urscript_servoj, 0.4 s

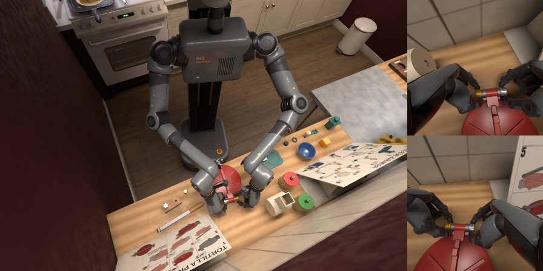R joints 38 19 -36 77 39 -67 61, 652 -18 36, -23 52 -82, 93 -12 -34, 8, tips 17 31 123, 25 67 126, 6 44 64, -14 43 57. L joints 54 36 -62 80 59 -66 88, 646 58 35, -27 -49 -83, -79 -38 48, 9, tips 16 -29 123, 25 -64 125, 6 -44 64, -13 -42 57. Torso joints 725. Base. Camera 810 -173 1070, -44 10 -89, 14 99 4
servoj([0.6678, 0.3265, -0.6273, 1.3478, 0.6805, -1.1612, 1.0656]) # right
rq_move(234) # right
set_thumb([0.017, 0.031, 0.123]) # right
set_index([0.025, 0.067, 0.126]) # right
set_middle([0.006, 0.044, 0.064]) # right
set_ring([-0.014, 0.043, 0.057]) # right
servoj([0.9460, 0.6264, -1.0899, 1.3916, 1.0235, -1.1491, 1.5356]) # left
rq_move(232) # left
set_thumb([0.016, -0.029, 0.123]) # left
set_index([0.025, -0.064, 0.125]) # left
set_middle([0.006, -0.044, 0.064]) # left
set_ring([-0.013, -0.042, 0.057]) # left
set_torso([0.725])
set_base([0.000, 0.000, 0.0000])

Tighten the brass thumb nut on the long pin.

servoj([0.4804, 0.3538, -0.6461, 1.5127, 0.4183, -0.8770, 1.1011]) # right
rq_move(229) # right
set_thumb([0.017, 0.029, 0.123]) # right
set_middle([0.006, 0.044, 0.066]) # right
set_ring([-0.014, 0.042, 0.058]) # right
servoj([1.1060, 0.4186, -1.0288, 0.9044, 1.3753, -1.3752, 1.2533]) # left
rq_move(221) # left
set_thumb([0.017, -0.026, 0.123]) # left
set_index([0.025, -0.067, 0.125]) # left
set_middle([0.006, -0.044, 0.070]) # left
set_ring([-0.013, -0.041, 0.062]) # left
set_base([0.000, 0.000, 0.0002])
